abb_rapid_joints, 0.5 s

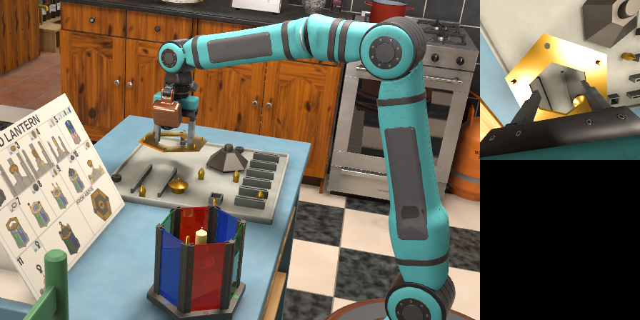R joints 39 12 95 4 74 -109, 614 -435 104, 2 7 -100, -93 37 0, 78. Camera 789 1118 731, -21 -89 -39, -98 19 8
MoveAbsJ [39.5,12.1,95.4,4.2,73.8,-108.9], vmax, fine, tool0;
g_MoveTo 77.7;

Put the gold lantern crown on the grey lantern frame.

MoveAbsJ [29.5,4.2,101.4,3.2,74.9,-97.7], vmax, fine, tool0;
g_MoveTo 92.0;
